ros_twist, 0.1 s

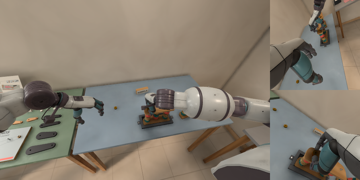R 515 -227 946, -1 -1 -100, 100 -9 -1, 12, tips 24 35 133, 26 79 135, 9 56 81. L 499 118 1029, 0 0 -100, -34 94 0, 79, tips 22 -8 153, 34 -107 155, 9 -108 155. Camera 137 -22 1528, 69 -19 -70, -27 -96 0

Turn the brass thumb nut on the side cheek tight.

right_twist: {linear: {x: -0.003, y: -0.002, z: 0.004}, angular: {x: 0.01, y: -0.03, z: 1.65}}
right_gripper: {position: 0.016}
right_thumb: {thumb_x: 0.003, thumb_y: -0.019, thumb_z: 0.000}
right_index: {index_x: -0.010, index_y: 0.012, index_z: 0.000}
right_middle: {middle_x: 0.000, middle_y: 0.000, middle_z: 0.000}
left_twist: {linear: {x: 0.000, y: 0.000, z: 0.000}, angular: {x: 0.00, y: 0.00, z: 0.00}}
left_gripper: {position: 0.079}
left_thumb: {thumb_x: 0.000, thumb_y: 0.000, thumb_z: 0.000}
left_index: {index_x: 0.000, index_y: 0.000, index_z: 0.000}
left_middle: {middle_x: 0.000, middle_y: 0.000, middle_z: 0.000}
